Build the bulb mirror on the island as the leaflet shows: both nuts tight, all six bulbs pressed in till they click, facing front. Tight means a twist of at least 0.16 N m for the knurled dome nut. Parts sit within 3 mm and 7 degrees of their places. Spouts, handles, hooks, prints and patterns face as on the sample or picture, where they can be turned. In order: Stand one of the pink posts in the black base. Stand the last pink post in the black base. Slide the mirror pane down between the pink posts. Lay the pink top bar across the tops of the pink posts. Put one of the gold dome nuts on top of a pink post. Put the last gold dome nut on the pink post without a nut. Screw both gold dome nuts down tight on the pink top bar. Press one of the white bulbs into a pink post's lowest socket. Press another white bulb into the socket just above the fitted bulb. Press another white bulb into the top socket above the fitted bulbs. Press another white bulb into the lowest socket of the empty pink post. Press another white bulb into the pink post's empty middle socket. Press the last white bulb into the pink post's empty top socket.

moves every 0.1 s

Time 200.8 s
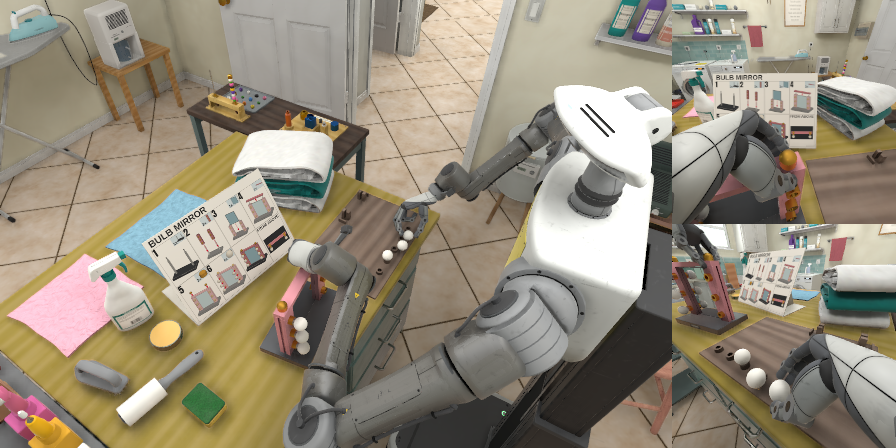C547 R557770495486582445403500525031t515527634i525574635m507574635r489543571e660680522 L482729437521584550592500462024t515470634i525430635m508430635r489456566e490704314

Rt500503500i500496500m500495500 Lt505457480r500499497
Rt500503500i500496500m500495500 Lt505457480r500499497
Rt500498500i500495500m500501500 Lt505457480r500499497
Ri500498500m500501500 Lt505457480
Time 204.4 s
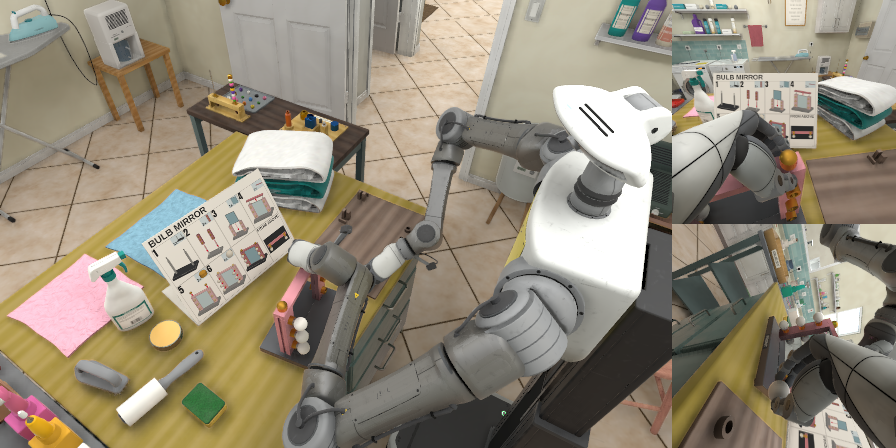C547 R514761440440575528442482421023t515531634i526569635m507570635r489546560e587684518 L482729437521584550592500462024t515470634i527430635m508430635r488453560e490704315

R484510477515489506500t502532487m499483492 Lt504457480
R484511477515489507500t502536484i497482493m499481491 Lt504457480
R482509480514490507500t503540482i497480492m499480490 Lt504457480
R479508484512491506500t503539482e472502480 Lt505457480
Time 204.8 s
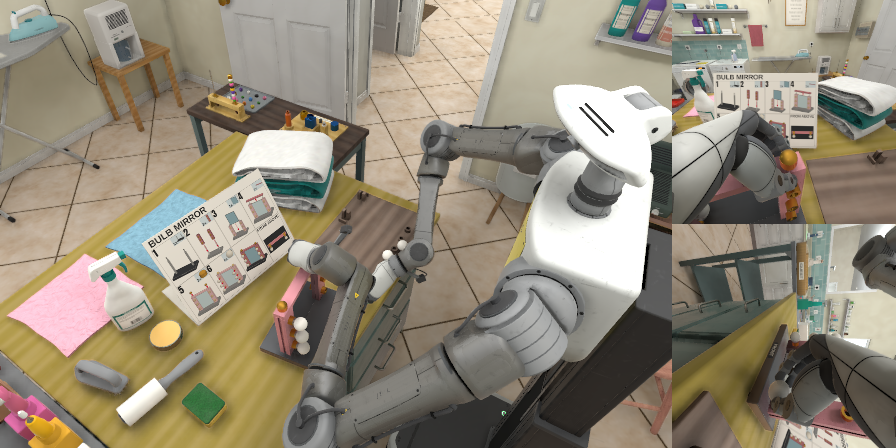C547 R506765431428562532456495410022t515531633i526569635m506570635r489546560e575688509 L482729437521584550592500462024t515470634i527430635m508430635r488453560e490704315

R479505492508494504500t503539482 Lt505457480
R483502499504497501500t503539482m500479490 Lt505457480
R490500502t502537483m500480490 Lt505457480
R498499501500500500500t501530488i497484494m500484492 Lt505457480
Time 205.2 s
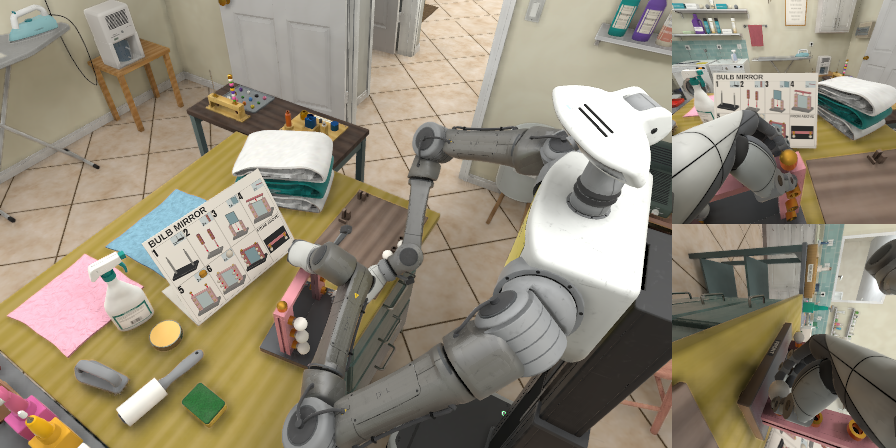C547 R500767431426558533460500409022t515531633i526569635m506570635r489546560e569687505 L482729437521584550592500462024t515470634i527430635m508430635r488453560e490704315

R501499500t500527490i497486495m500485494 Lt505457480
Rt500527490 Lt505457480
Rt500528490 Lt505457480
Rt500527490 Lt505457480
Rt500528490 Lt505457480
R502500500t500528490 Lt505457480
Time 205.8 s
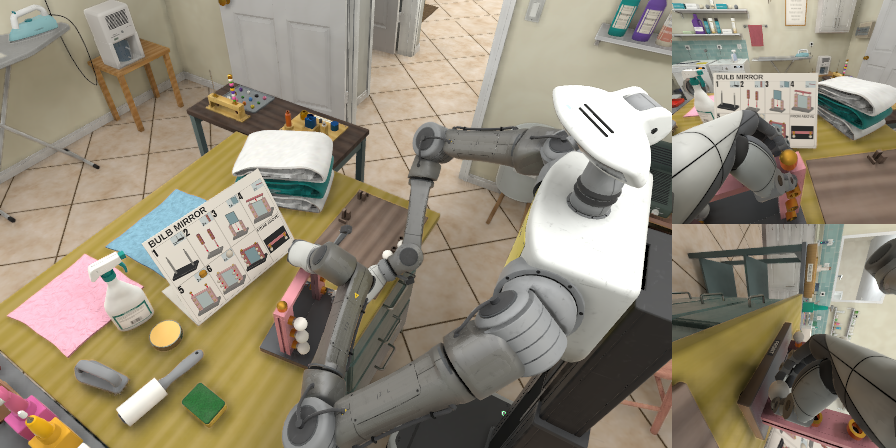C547 R500766431426558533459499409023t515531634i525570635m506570635r489546560e569687505 L482729437521584550592500462024t515470634i527430635m508430635r488453560e490704315

Rt500528490 Lt505457480
Rt500528490 Lt505457480
Rt500528490 Lt506457480
Rt499528490 Lt506457480
R501499500500499500500t499528490 Lt506457480
R500498502500496500500t499528490 Lt506457480
